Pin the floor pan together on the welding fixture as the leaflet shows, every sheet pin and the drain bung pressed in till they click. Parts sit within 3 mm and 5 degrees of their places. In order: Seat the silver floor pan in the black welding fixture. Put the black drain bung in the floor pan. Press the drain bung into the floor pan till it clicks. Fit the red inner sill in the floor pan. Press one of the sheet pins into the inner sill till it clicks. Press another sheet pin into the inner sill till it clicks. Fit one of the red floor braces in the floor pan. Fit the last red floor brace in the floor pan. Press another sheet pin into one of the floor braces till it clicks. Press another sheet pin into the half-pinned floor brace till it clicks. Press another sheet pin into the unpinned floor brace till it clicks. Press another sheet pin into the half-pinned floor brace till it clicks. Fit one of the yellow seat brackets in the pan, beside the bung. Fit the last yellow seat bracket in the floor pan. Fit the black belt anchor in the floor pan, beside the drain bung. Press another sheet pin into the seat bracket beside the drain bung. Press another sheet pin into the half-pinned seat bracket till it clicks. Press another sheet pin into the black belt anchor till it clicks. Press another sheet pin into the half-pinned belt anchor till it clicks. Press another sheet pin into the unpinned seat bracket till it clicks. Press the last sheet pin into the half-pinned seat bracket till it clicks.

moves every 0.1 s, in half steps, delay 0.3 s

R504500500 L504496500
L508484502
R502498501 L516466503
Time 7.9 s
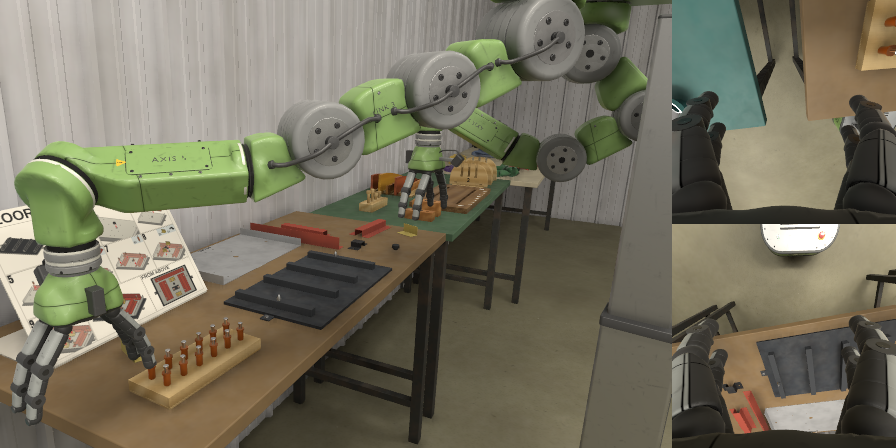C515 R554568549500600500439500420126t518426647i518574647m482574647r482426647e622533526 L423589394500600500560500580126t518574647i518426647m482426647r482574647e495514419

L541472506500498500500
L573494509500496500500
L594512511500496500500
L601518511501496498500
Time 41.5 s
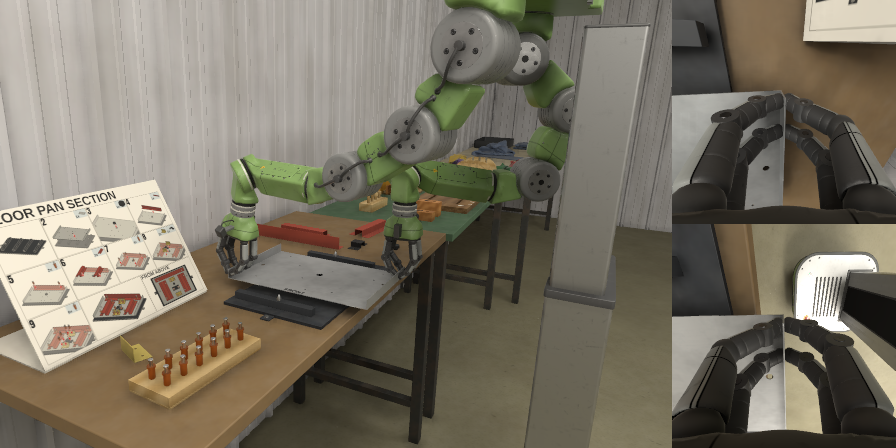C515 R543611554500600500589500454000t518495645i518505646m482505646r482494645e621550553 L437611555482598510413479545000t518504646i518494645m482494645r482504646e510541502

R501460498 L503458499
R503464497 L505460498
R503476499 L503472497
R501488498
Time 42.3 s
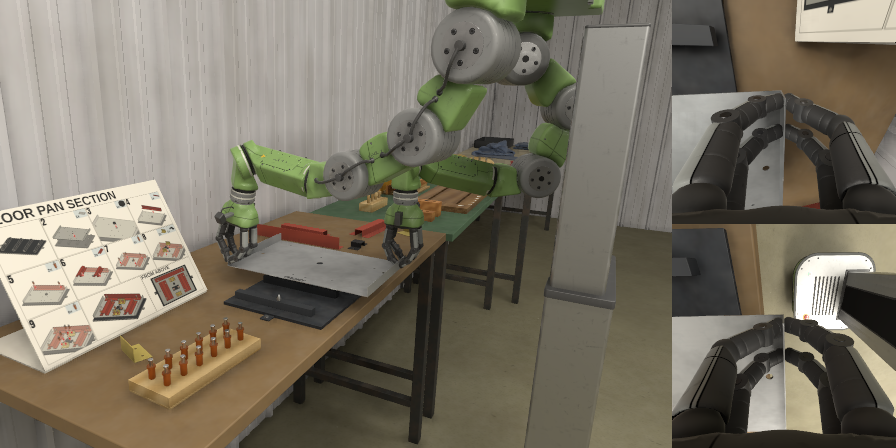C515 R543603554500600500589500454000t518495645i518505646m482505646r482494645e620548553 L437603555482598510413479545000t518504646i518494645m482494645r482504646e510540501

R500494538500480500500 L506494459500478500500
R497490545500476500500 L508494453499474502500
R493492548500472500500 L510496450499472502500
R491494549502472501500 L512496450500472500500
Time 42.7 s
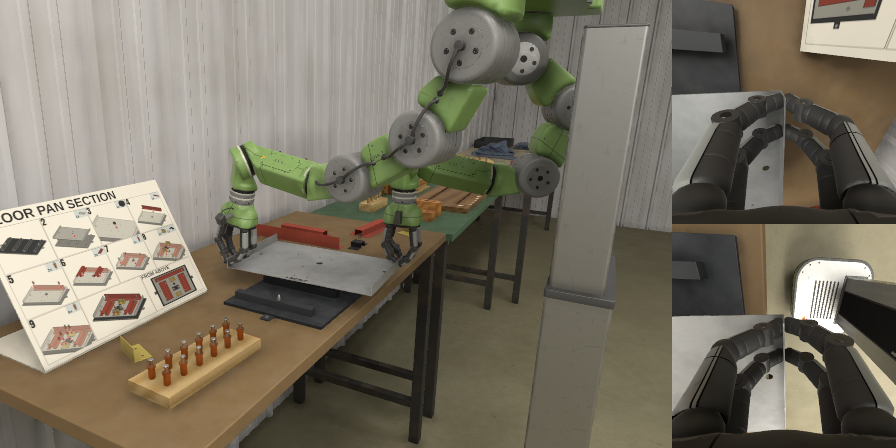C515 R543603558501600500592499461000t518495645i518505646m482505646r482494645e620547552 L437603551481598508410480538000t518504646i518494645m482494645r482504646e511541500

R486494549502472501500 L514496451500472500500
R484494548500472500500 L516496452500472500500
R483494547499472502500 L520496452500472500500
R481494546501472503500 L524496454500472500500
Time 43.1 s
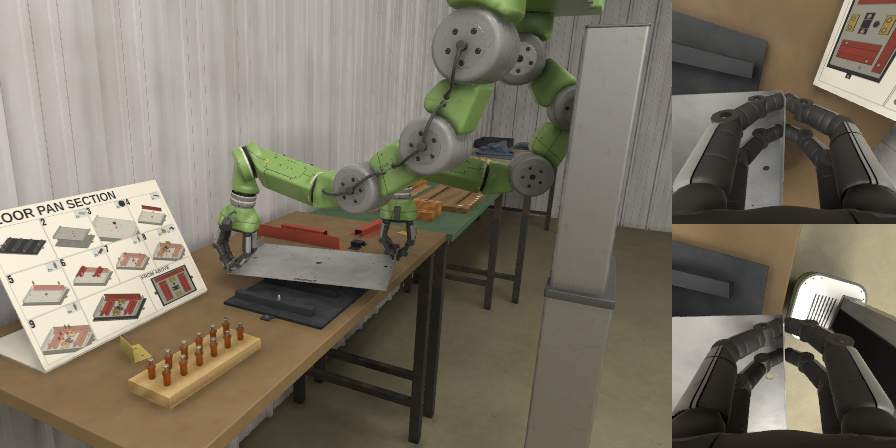C515 R541603568501600500598499480000t518495645i518505646m482505646r482494645e616546550 L439602541480598504404479520000t519504646i518494645m482494645r482505646e515545495

R480494544502472501500 L525496455498472499500
R476494542502472501500 L527496455498472499500
R472494542500472500500 L531494457500470500500
R470492541499472502500 L532494460500470500500
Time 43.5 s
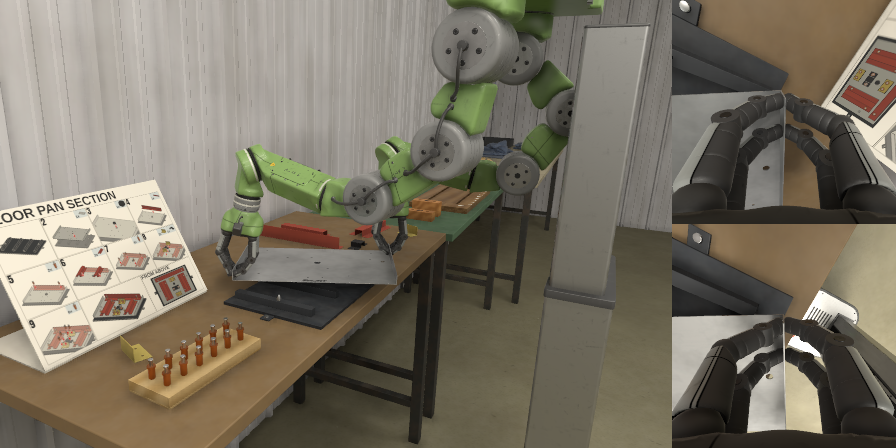C515 R536603580501600500600499503000t518495645i518505646m482505646r482494645e608546551 L443603529480598499402480497000t519504646i518494645m482494645r482505646e521549488

R469492539501472503500 L534496461500472500500
R465494537501472503500 L536496461500472500500
R464494534500472500500 L538496465499472502500
R463494532500472500500 L539496468499472502500
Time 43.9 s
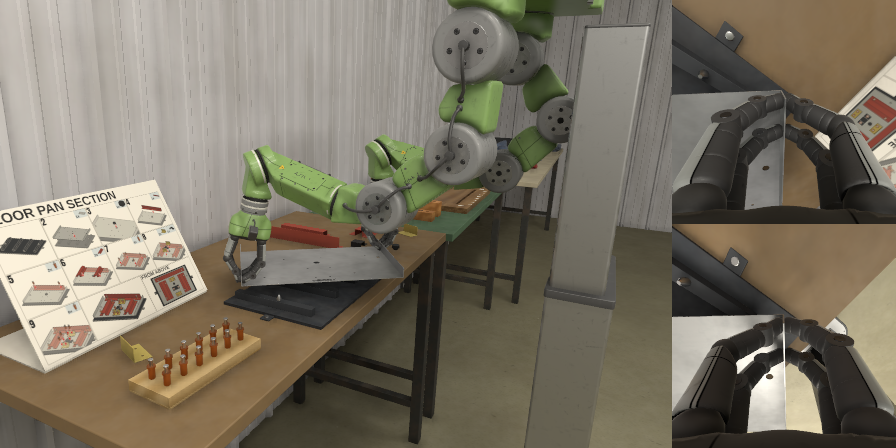C515 R531603588501600500598499521000t518495645i518505646m482505646r482495645e601545554 L448602522480598496404480479000t519504646i518494645m482494645r482505646e526551485

R462494531501472503500 L541496468500472500500
R461492528499472502500 L542496471501472498500
R457492526499472502500 L546496473498472499500
R456494524499472502500 L547496475498472499500i500540469m500539470
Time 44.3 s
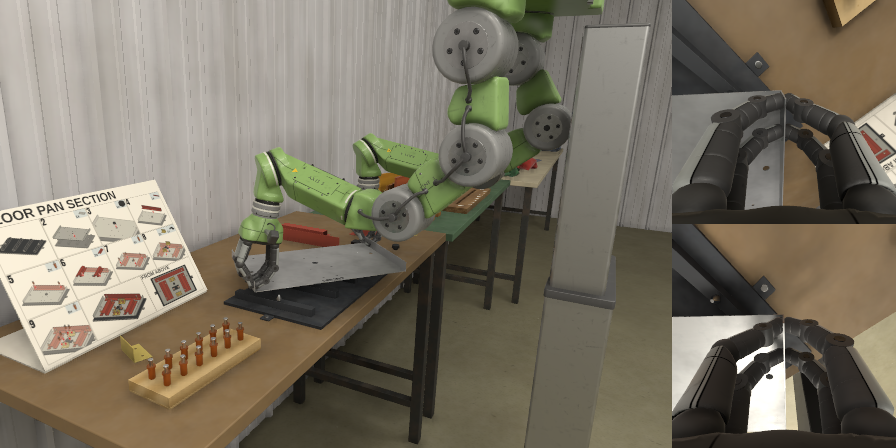C515 R523603596501600500591499541000t518495645i518505646m482505646r482495645e592544559 L456603514481598492411479460000t519504646i518494645m482494645r482505646e533554480

R455494521499472502500 L548494478500472500500
R454492518501472503500 L547494480500472500500
R454494514501472503500 L548496482500472500500
R453494511500472500500 L550496483500472500500
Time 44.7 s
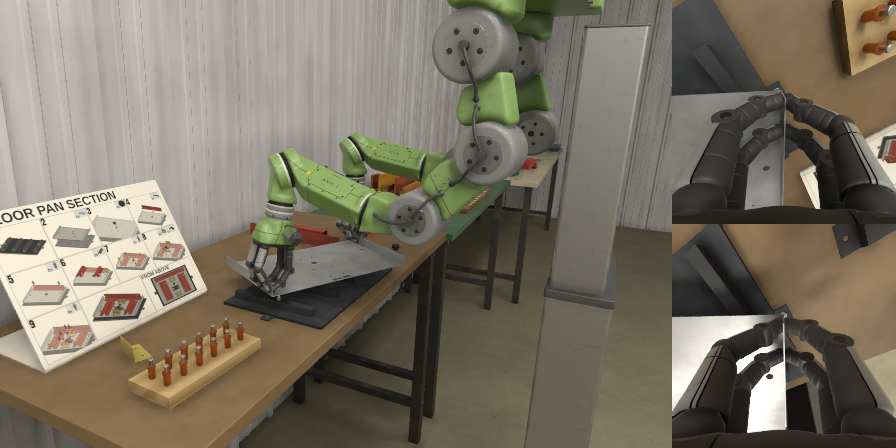C515 R513603602501600500581499559000t518495645i518505646m482505646r482495645e582543564 L465603508484598488421479443000t519504646i518494645m482494645r482505646e540554476

R451492510499472502500 L551496486500472500500
R450492508499472502500 L551496490500472500500
R451494506499472502500 L552496493500472500500
R453496502499474502500 L551498495500472500500
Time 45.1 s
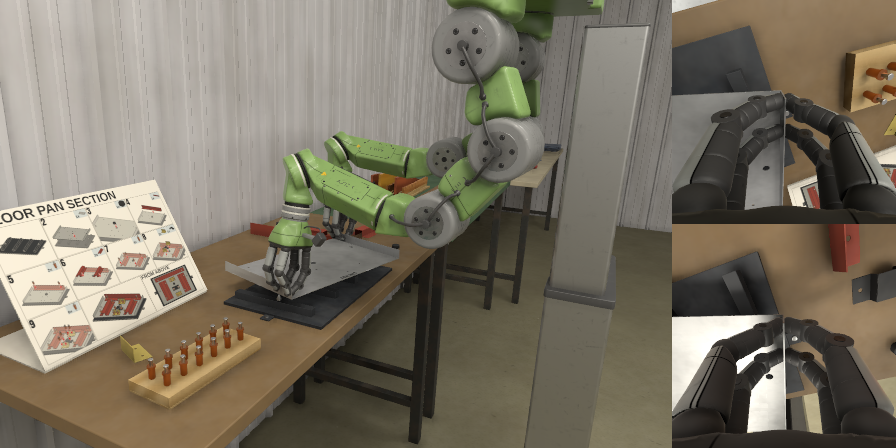C515 R503603606501600501567499574000t518495645i518505646m482505646r482495645e572540569 L475603504486598485434479427000t519504646i518494645m482494645r482505646e547554472

R461506499499478502500 L541508497500476500500
R471514495499484502500 L531516499500484500500
R486508496499490502500 L520510500500492500500
Le495526506
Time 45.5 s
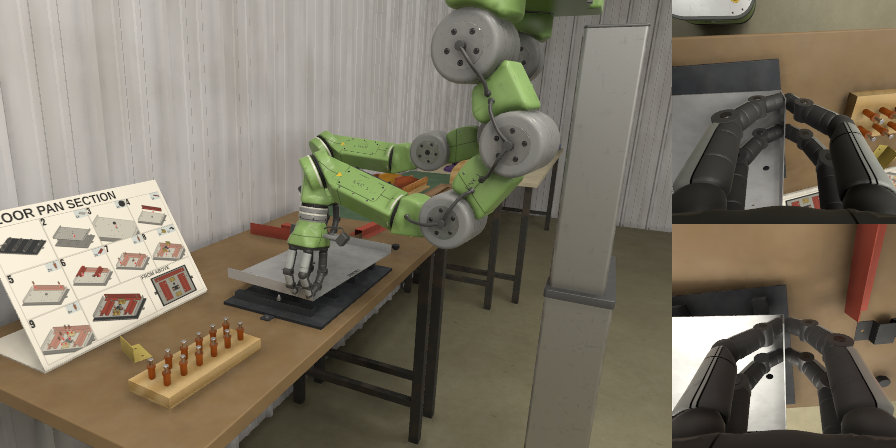C515 R492603608501600500551499586000t518495645i518505646m482505646r482495645e562536573 L485603502489598482451479416000t519504646i518494645m482494645r482505646e553553468

R502494496 Le491526509
Le490522508
hold
hold
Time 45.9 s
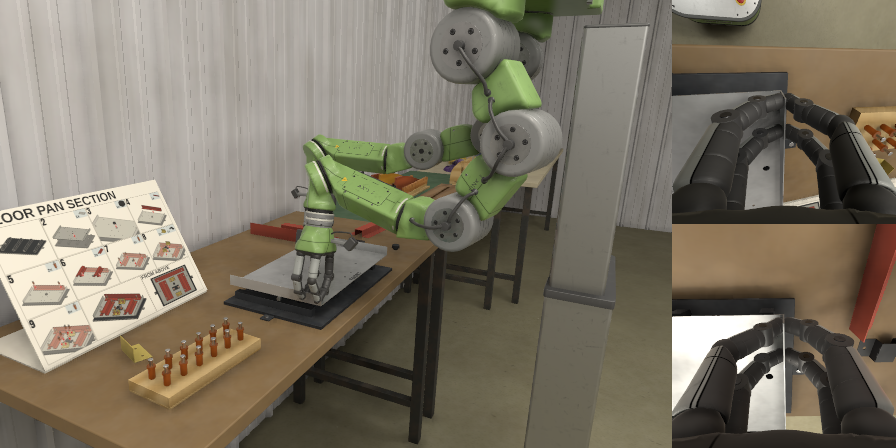C515 R489606608500600501546499589000t518495645i518505646m482505646r482495645e559536574 L488606502491598482455479413000t519504646i518494645m482494645r482505646e555554466

R503502493501502498500 L500502500501500498500
R503508493499502497500 L499508497
R503510493 L501510498
R503510495 L502510501
R504510495 L502510501t500469477
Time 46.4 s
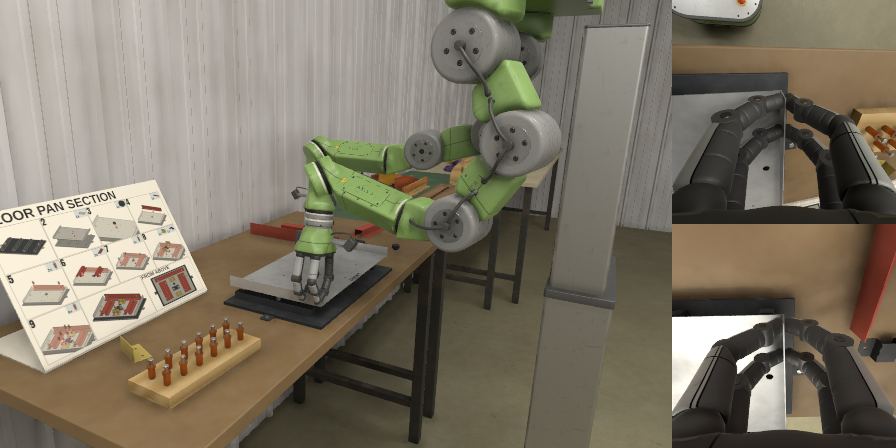C515 R490607608501600501546498589000t518495645i518505646m482505646r482495645e559536574 L488607502491598482455480413000t519504646i518494645m482494645r482505646e555554467

R504508495 L504508502
R502508496 L504508502
R500506496 L501506503
hold
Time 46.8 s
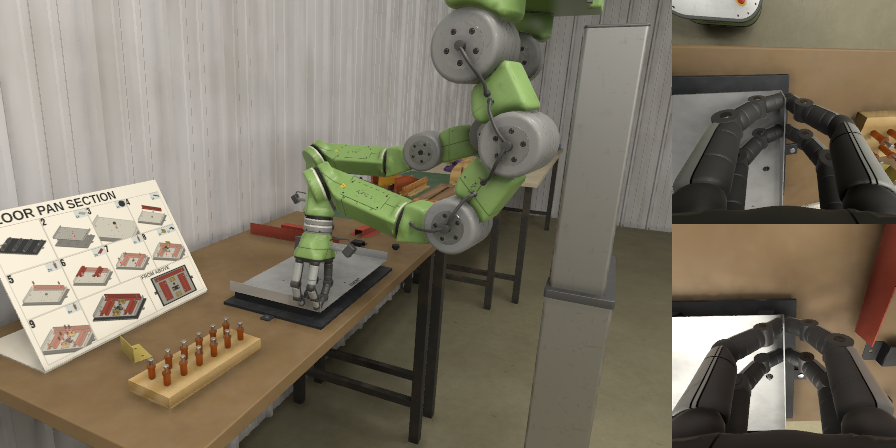C515 R490610608501600501546499589000t518495645i518505646m482505646r482495645e558537574 L488609502491598482455480413000t519504646i518494645m482494645r482504646e555555467

hold
R500500496t500522486i500464475m500465475r500532478 L502502501t500476484i500532479m500531480r500467477
Rt500508496i500486493m500487493r500512494 Lt500491496i500512495m500512495r500487494
Rt500499500i500500501m500500501r500499500 Lt500501500i500500501m500500501r500500501
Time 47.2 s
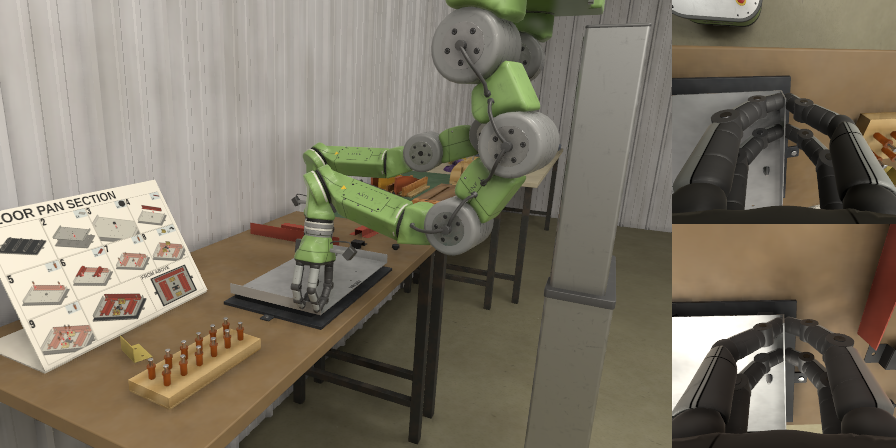C515 R490611608501600501546499589000t518495645i518505646m482505646r482495645e558537574 L488611502491598482455480413000t519504646i518494645m482494645r482505646e555555467

Rt500499500i500501500m500501500r500499500 Lt500501500i500499500m500499500r500501500
Rt500498500i500501500m500501500r500499500 Lt500501499i500498499m500498499r500501499
Rt500498500i500501499m500501499r500498500 Lt500501499i500498499m500498499r500501499
Rt500494500i500506499m500505499r500495500 Lt500505499i500494500m500494500r500505499
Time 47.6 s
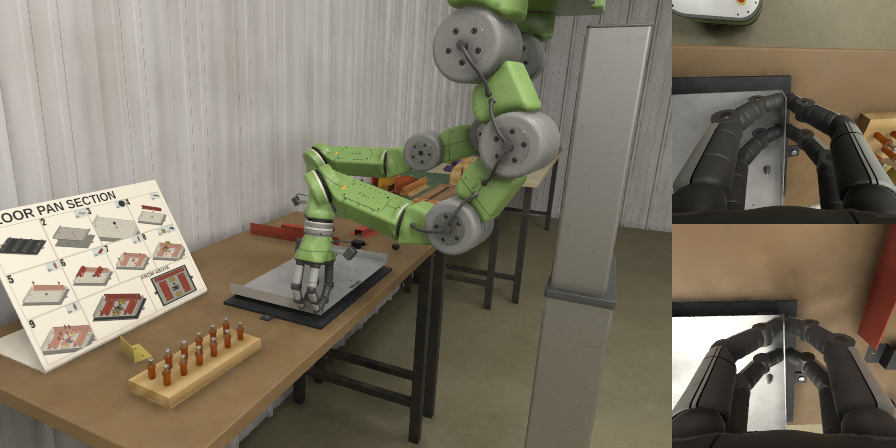C515 R490611608501600501546499589000t518493646i518508647m482508647r482493646e558537574 L488611502491598482455480413000t519507647i518493646m482493646r482507647e555555467

Ri500507499m500506499r500494500 Lt500507500i500493501m500493501r500507500
Rm500507499 L503500499i500495501m500495501r500506500
Rt500498501i500502500m500503500r500497501 Lt500503501i500498501m500498501r500503501
hold
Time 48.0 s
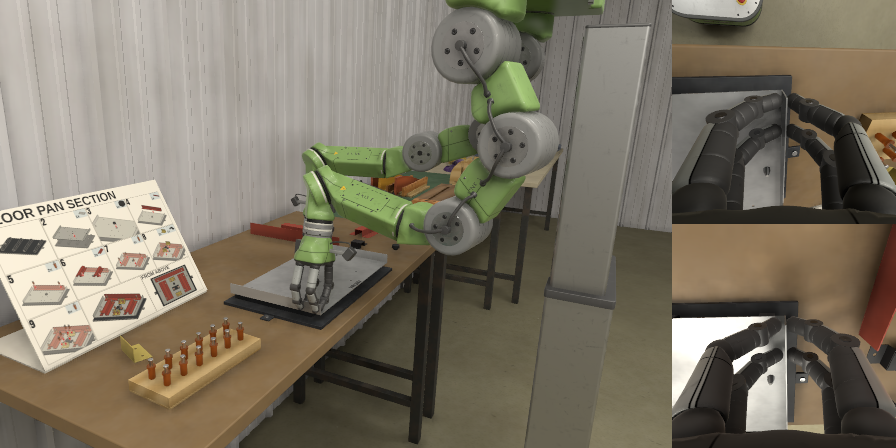C515 R489611608501600500546499589006t518489646i518511647m482511646r482490646e557537574 L488611502491598482455480413005t519510646i518489645m482489645r482510646e555555467

Rm500499501
hold
Lm500499501
hold
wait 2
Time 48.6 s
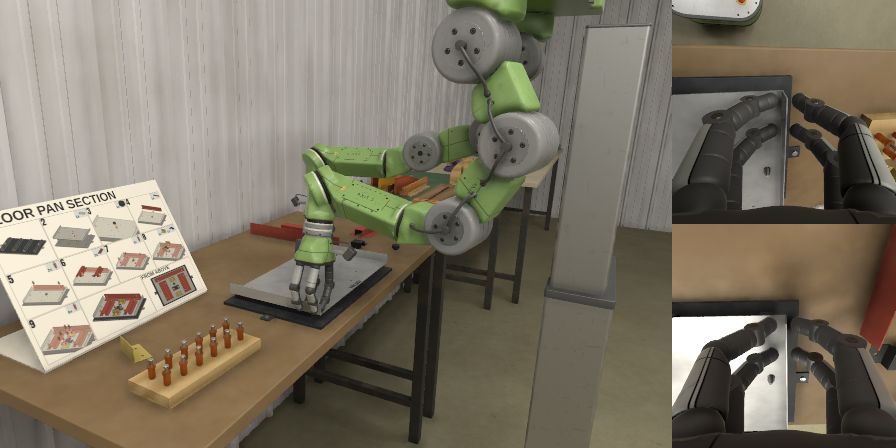C515 R490611607501600500546499589013t518486647i518515646m482514647r482486647e558537574 L488611502491598482455480413013t519515647i518486647m482486647r482514647e555555467

R503500499
Lm500498501
hold
R503500499
Rt500499500
hold
R504488500 L501492498m500497501
R506466501 L501478498
R523450506502506501500t500494500i500505500m500506500r500494500 L494466495500498500500m500499500
R554454516500514500500t500490500i500510500m500511500r500489500 L483464485503492499500m500501499
R581468524500518500500 L462464472507482499500
R593486528500522500500 L441466457510472498500
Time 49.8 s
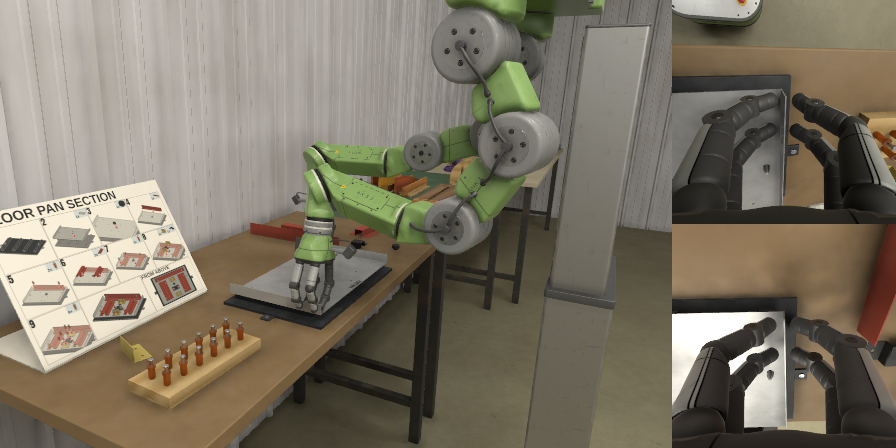C515 R490609608501600500546499589014t518485647i518515646m482514647r482486647e559537574 L488609502491598482455480413013t519515647i518486647m482484647r482514647e555555467

R597498529500524500500 L426466450512468497500
R596500531499524497500 L421468448512466497500
R596500531499522497500 L421468446512466499500
R597500529500522500500 L423468447513466500500
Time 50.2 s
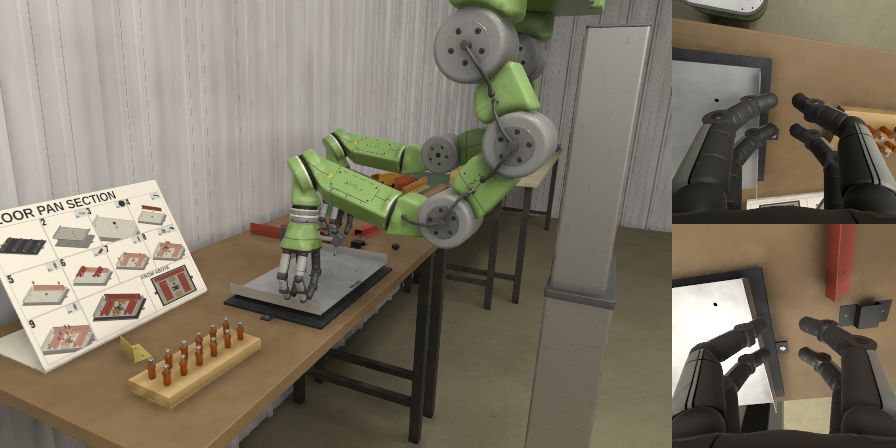C515 R505602612500600501557500582032t518476647i518524646m482524647r482476647e571539572 L480602496495599486466485407013t519515647i518486647m482485646r482514647e550552469

R597500529500524500500 L431470453512470499500
R598500530501524498500 L446476460509476500500
R597504529501524498500 L466482473505484503500
R594512530501522498500 L485490489502492501500
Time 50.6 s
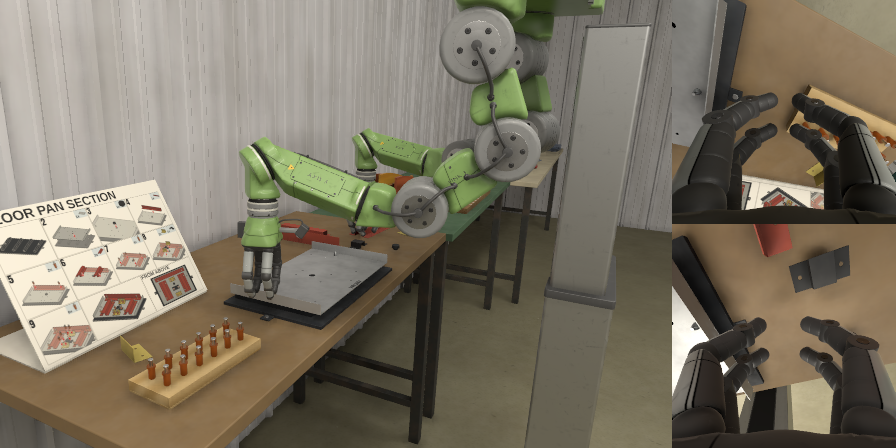C515 R525602619499600500570500571033t518475647i518525646m482525647r482475647e584541569 L463595485499600496491496401013t519515647i518486647m482485646r482514647e537548470

R575526524499518497500
R544542514
R517540506500504500500
R505520503
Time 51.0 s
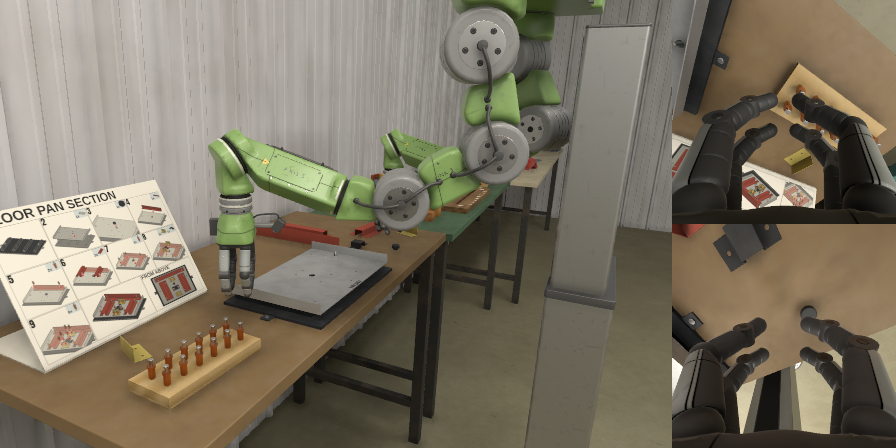C515 R548603627499600500583500556033t518475647i518525646m482525647r482475647e594543564 L455592479501600500504500400013t519515647i518486647m482485646r482514647e529545469

L503500499
hold
hold
hold
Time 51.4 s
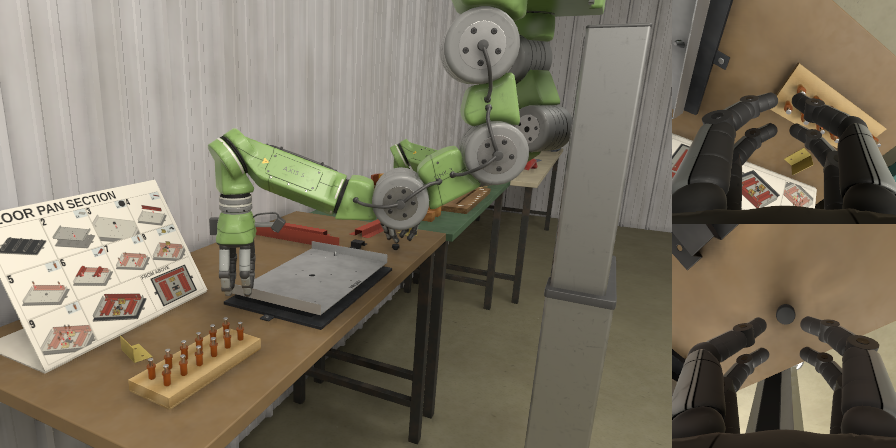C515 R551610628499600500584501554033t518475647i518525646m482525647r482475647e595545564 L455592480500600500504500400013t519515647i518486647m482485646r482514647e529545469

hold
L500502500
hold
hold
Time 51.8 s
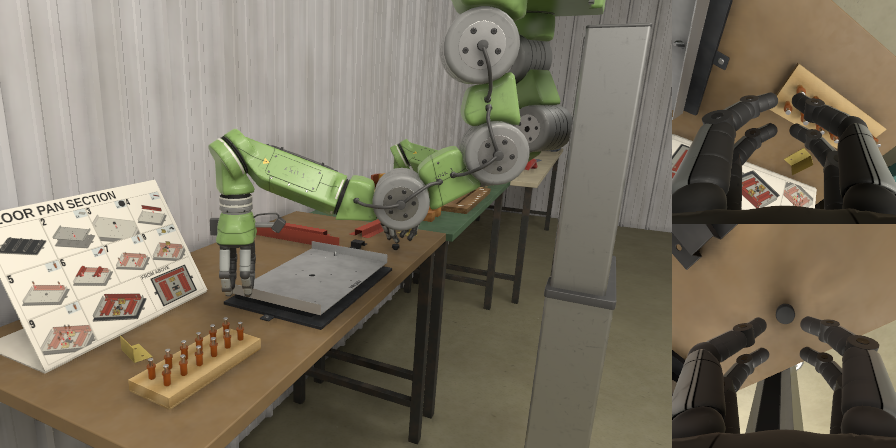C515 R551610628500600500584500554033t518475647i518525646m482525647r482475647e595545564 L455592479500600500504500400013t519515647i518486647m482485646r482514647e529545469

L503498499
hold
R503500499
R503510499501500498500
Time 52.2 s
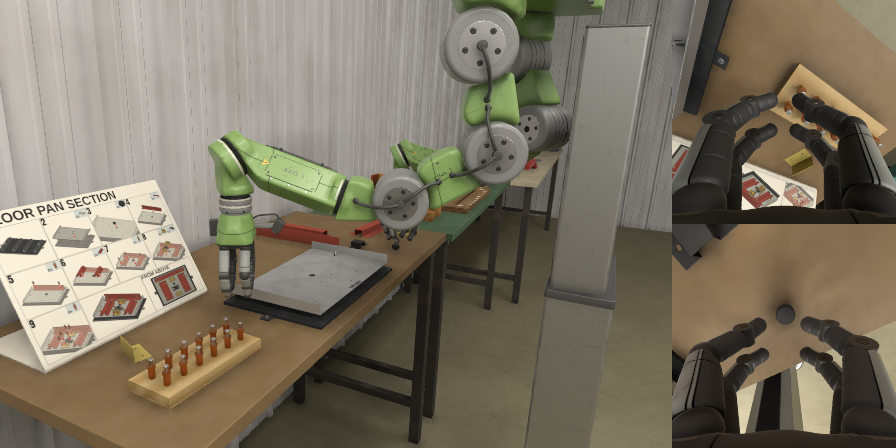C515 R551610628500600500584500554033t518475647i518525646m482525647r482475647e595545564 L455592480500600500504500400013t519515647i518486647m482485646r482514647e529545469

R504520500
R504526500
R503528499
R503526499
R501520498
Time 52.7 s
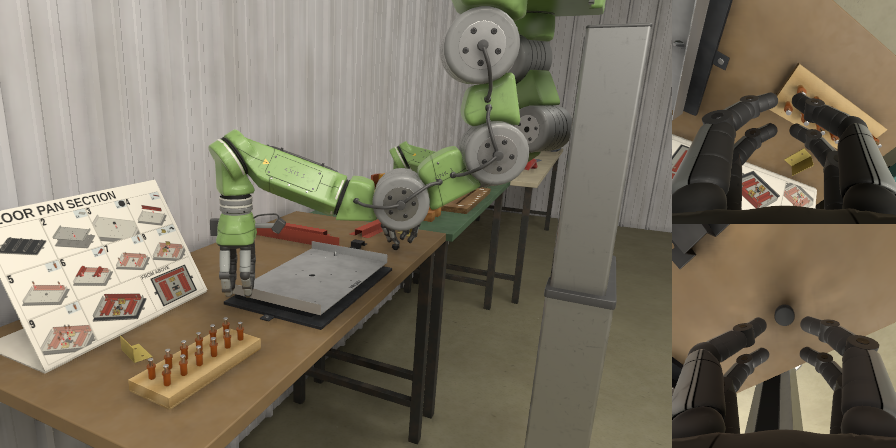C515 R552613628501600500584499554033t518475647i518525646m482525647r482475647e595546564 L455592480500600500504500400013t519515647i518486647m482485646r482514647e529545469

R503514499
R503510499
hold
hold
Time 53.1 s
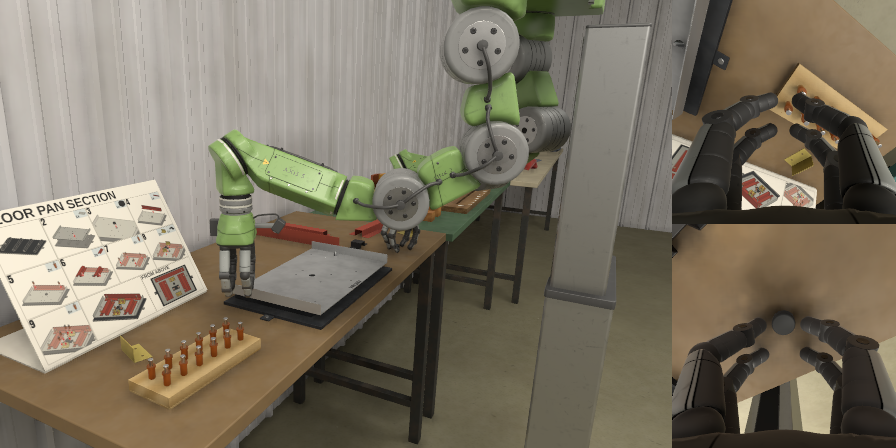C515 R552618628501600500584499554033t518475647i518525646m482525647r482475647e595547565 L455592480500600500504500400013t519515647i518486647m482485646r482514647e529545469

hold
R503498499
R503492499t500503500i500498500m500497500r500502500
Rt500505500i500495500m500495500r500505500
R501496498t500505500m500495500
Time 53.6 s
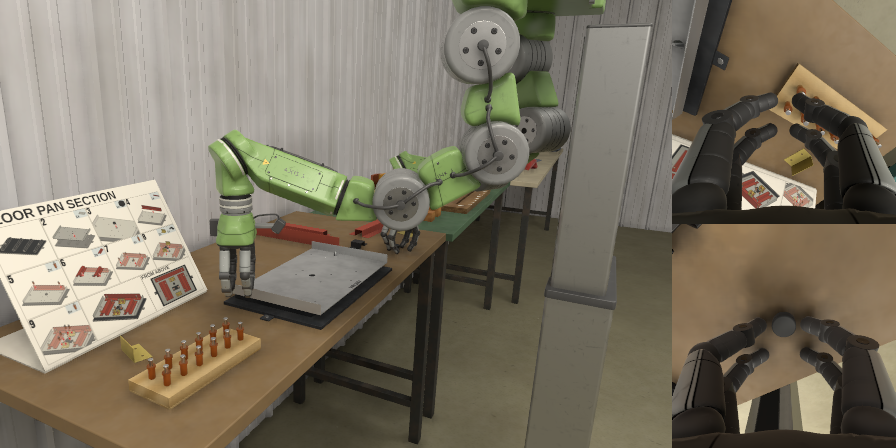C515 R552618628500600500584500554033t518475647i518525646m482525647r482475646e595548565 L455592479500600500504500400013t519515647i518486647m482485646r482514647e529545469

Rt500505500i500495500m500495500r500505500
Rt500505500i500495500m500495500r500505500
Rm500495500r500505500
Rt500504498i500494498m500494498r500506498
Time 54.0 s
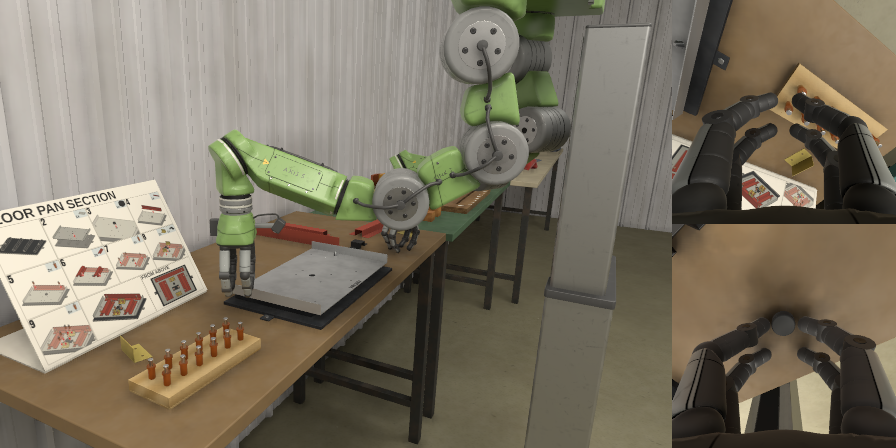C515 R552618628500600500584500554025t518480647i518521646m482521647r482478647e595547564 L455592480500600500504500400013t519515647i518486647m482485646r482514647e529545469

Rt500509496i500486495m500488495r500512495
Rt500513494i500480491m500483492r500517492
Ri500481492r500513494
Rt500514495i500480492r500509497
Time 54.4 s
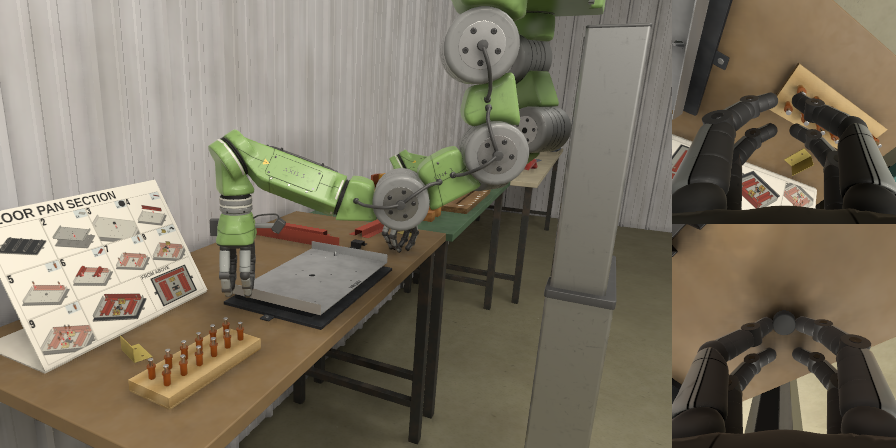C515 R552617628500600500584499554019t518483646i518518647m482515646r482485646e595547564 L455592480500600500504500400013t519515647i518486647m482485646r482514647e529545469

Rm500492497
hold
R503496499
R503480499t500512495i500482493m500494497r500506497
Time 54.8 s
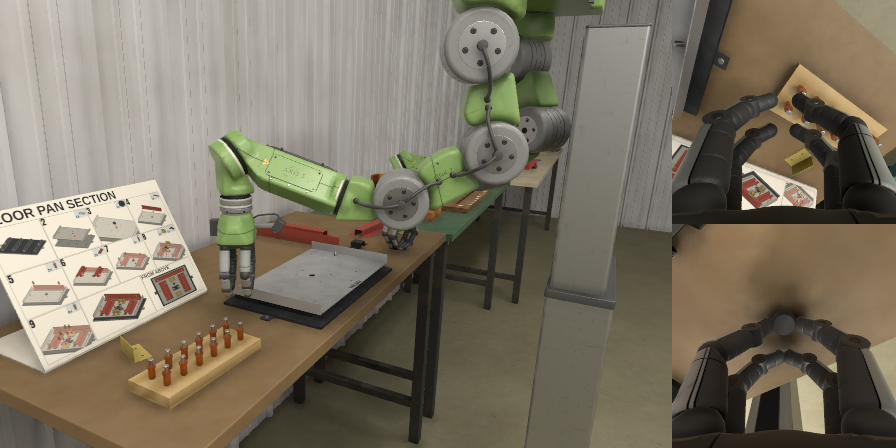C515 R552618628500600500584499554017t518484646i518517646m482506642r482494642e595547564 L455592480500600500504500400013t519515647i518486647m482485646r482514647e529545469

R502462501t500511496i500484494m500495498r500504498
R500452500t500510496i500485495m500497499r500503499
R501456498i500486495m500498499r500502499
R501474498t500509497i500487496r500501500
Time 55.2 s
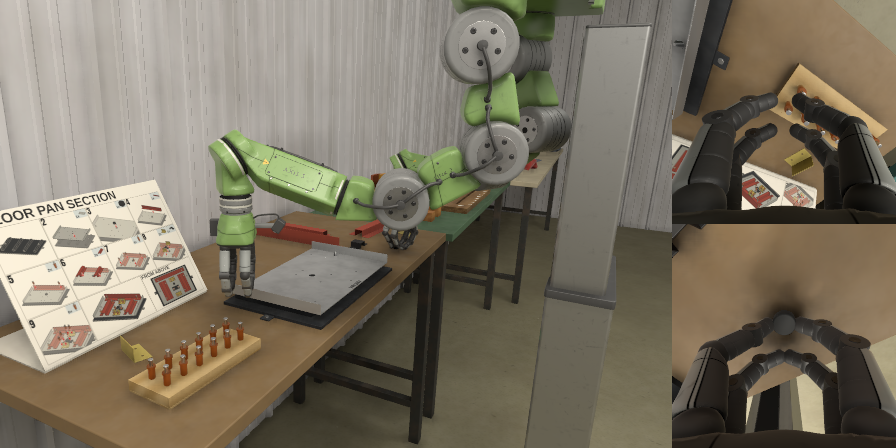C515 R552616628500600500584500554017t518484646i518517646m482506642r482494643e595547564 L455592480500600500504500400013t519515647i518486647m482485646r482514647e529545469

R500490500t500508497m500499500
Ri500488496r500501500
Rm500499500r500500499
R501494498t500507498i500489497m500501500r500499500
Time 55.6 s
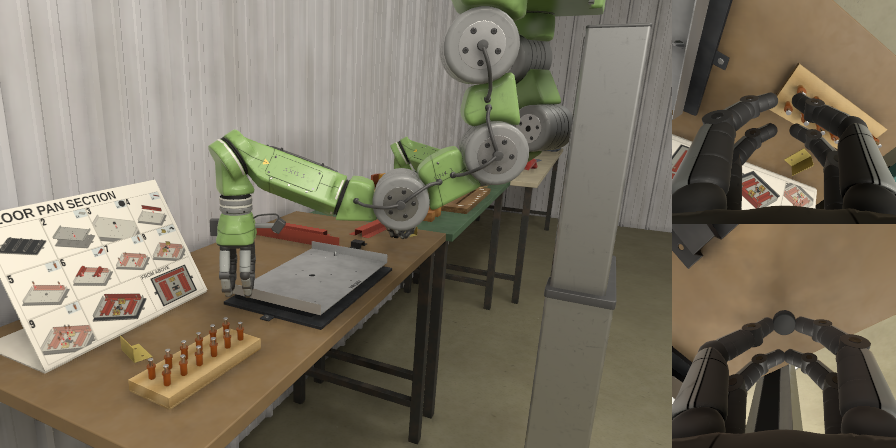C515 R552608628500600501584500554018t518484646i518518646m482507643r482493643e595544564 L455592479500600500504500400013t519515647i518486647m482485646r482514647e529545469

R497474492t500506498i500490497
R487456481
R463464452r500499500
R441482427
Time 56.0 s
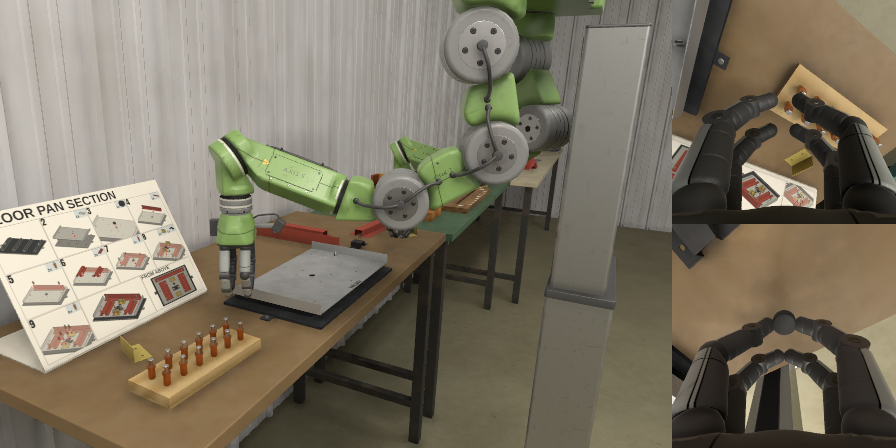C515 R552607628500600500584499554018t518484646i518518647m482507643r482492643e595544564 L455592480500600500504500400013t519515647i518486647m482485646r482514647e529545469

R431496415
R429500414
R429500414t500508497i500488496m500499500r500502500
R429500414m500498500
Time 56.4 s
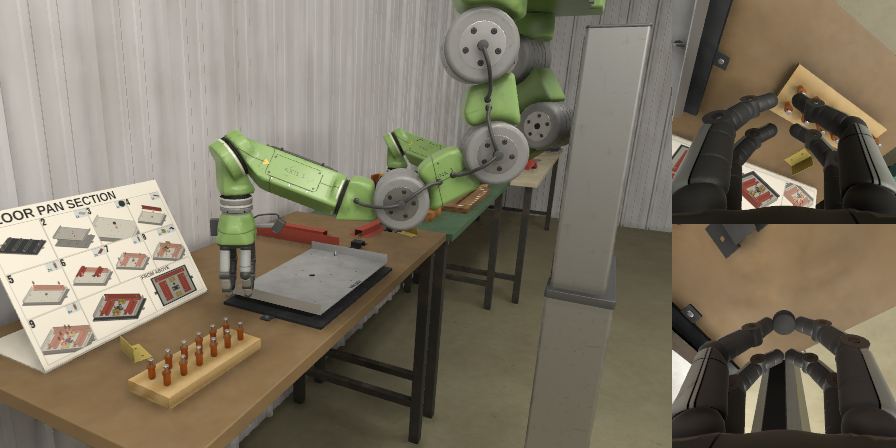C515 R544600619500600501584499554018t518483647i518518647m482508643r482492643e595542561 L455592480500600500504500400013t519515647i518486647m482485646r482514647e529545469

R431500415m500498499
R431500415i500489496m500499500
R430498413t500506497i500490496m500501500r500499500
R430500413t500505498i500492497m500503501r500497501e461498498
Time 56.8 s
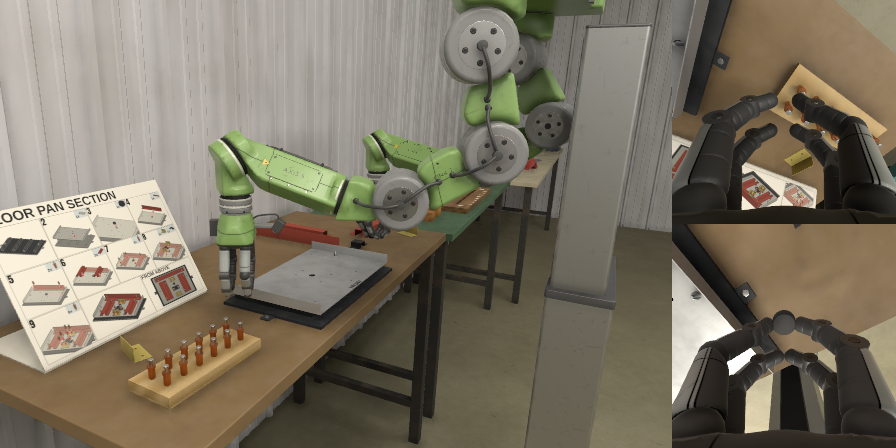C515 R528600600501600501584499554018t518484647i518517647m482507643r482492643e593544559 L455592480500600500504500400013t519515647i518486647m482485646r482514647e529545469

R429498414i500493497m500503501e456494495
R429500414t500508498i500490497m500499500r500501500
R428498414t500512496i500484494m500493497r500507497
R429500416498500504500t500513495i500482493m500490496r500510496
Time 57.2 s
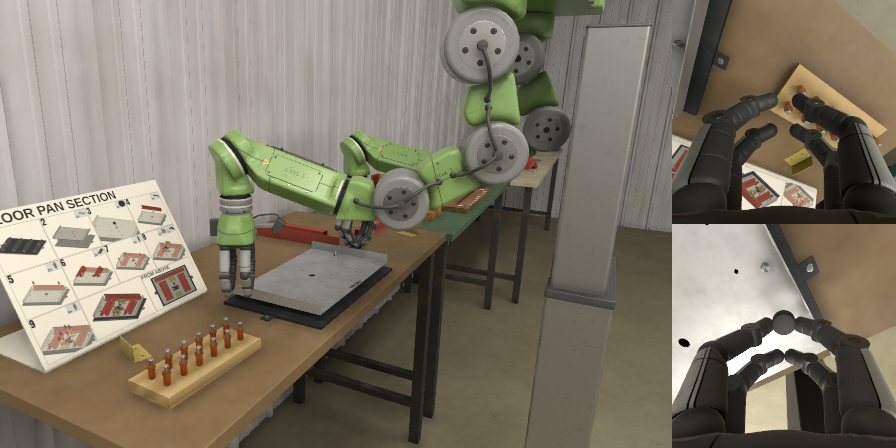C515 R513600581501600501584498554018t518483646i518517646m482508644r482492644e586544558 L455592479500600500504500400013t519515647i518486647m482485646r482514647e529545469

R432504418m500493497r500507497
R440514426t500510496i500486495m500498499r500502499
R461530451t500507498i500489497m500501501r500499501
R485542480t500506498i500490497m500502501r500498501
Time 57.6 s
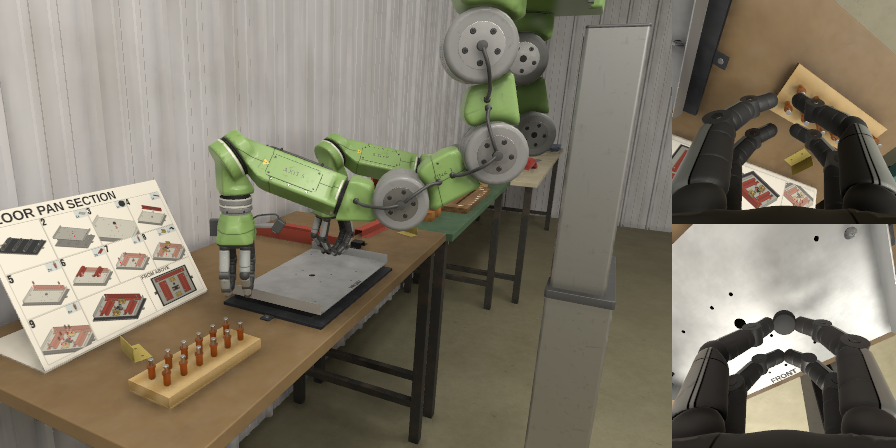C515 R498601563501600501584499554017t518484647i518517646m482506643r482494643e574543555 L455592479500600500504500400013t519515647i518486647m482485646r482514647e529545469

R497530497t500505498i500491497m500503501r500497501
R502510501t500505498i500493498m500504501r500496501
Rt500504499i500494499m500504502r500496502
Rm500503501r500497501
